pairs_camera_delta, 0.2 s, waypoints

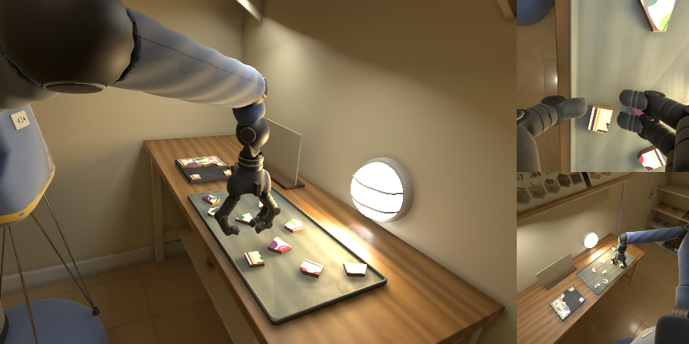R -32 151 846, -7 92 38, 88 -12 47, 36, tips 0 -30 159, 15 29 160, -15 29 160. Base. Camera 519, 7 -93 -37

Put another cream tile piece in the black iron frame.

position x=+18 y=+25 z=-33 rotation rx=-0.9 ry=+5.8 rz=+2.3 grip=+1 thumb thumb_x=+0 thumb_y=+0 thumb_z=+0 index index_x=+0 index_y=-1 index_z=+0 middle middle_x=+0 middle_y=-1 middle_z=+0 | base forward=+0 left=+0 turn_left=+0.0
